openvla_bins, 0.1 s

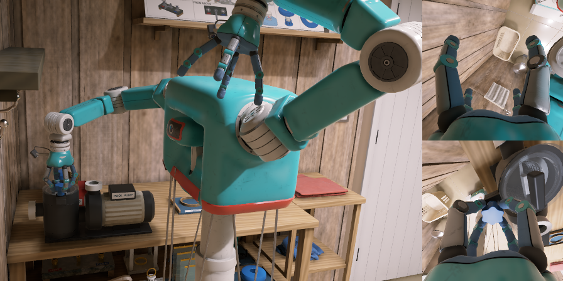R -495 152 1364, -6 97 24, 77 -11 63, 35, tips 0 -25 124, 24 0 123, 0 24 123, -23 0 123. L 16 -99 739, -37 93 -7, 5 9 99, 126, tips 0 73 123, 73 0 123, 0 -73 123, -73 0 123. Base. Camera 709, 6 -97 -23

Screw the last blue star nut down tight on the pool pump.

128 128 128 128 128 128 33 128 137 123 115 128 120 128 115 121 141 128 121 128 128 128 128 128 128 255 128 128 128 128 128 128 128 128 128 128 128 128 128 128 128
